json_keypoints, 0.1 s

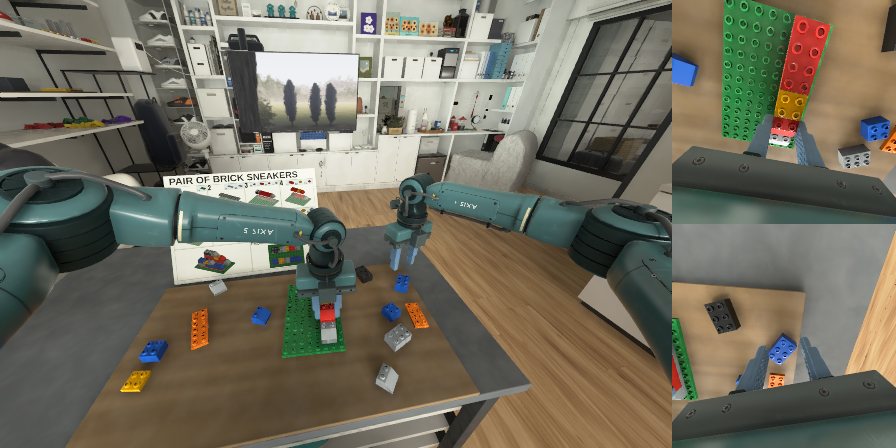R 556 -262 72, 0 1 -100, 31 -95 -1, 44. L 442 -45 56, 0 -1 -100, -5 -100 1, 31. Base. Camera 118 -14 463, 85 -13 -50, -15 -99 0
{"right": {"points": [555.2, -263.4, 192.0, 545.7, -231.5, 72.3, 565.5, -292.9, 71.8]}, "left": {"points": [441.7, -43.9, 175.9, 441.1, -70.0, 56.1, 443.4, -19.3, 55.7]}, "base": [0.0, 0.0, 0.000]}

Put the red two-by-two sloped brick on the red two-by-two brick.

{"right": {"points": [556.3, -263.0, 191.9, 546.7, -231.1, 72.2, 566.5, -292.5, 71.6]}, "left": {"points": [441.2, -41.8, 168.9, 439.2, -74.3, 49.1, 442.2, -10.6, 48.7]}, "base": [-0.2, 0.2, 0.000]}
